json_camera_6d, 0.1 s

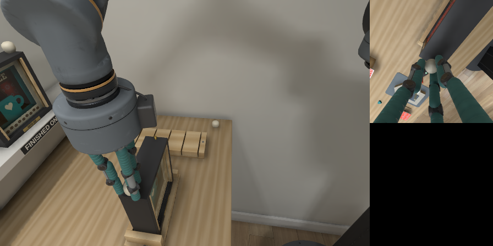R -101 116 395, 6 77 63, 39 -60 69, 24. Base. Camera 547, -5 -77 -64
{"arm": {"position": [-0.101, 0.116, 0.395], "rotation": [-0.918, -0.205, 0.339, 0.391, -0.604, 0.695], "gripper": 0.024}, "base": [0.000, 0.000, 0.000]}

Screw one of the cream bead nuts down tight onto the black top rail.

{"arm": {"position": [-0.101, 0.120, 0.398], "rotation": [-0.918, -0.206, 0.339, 0.392, -0.604, 0.694], "gripper": 0.016}, "base": [0.000, 0.000, 0.000]}
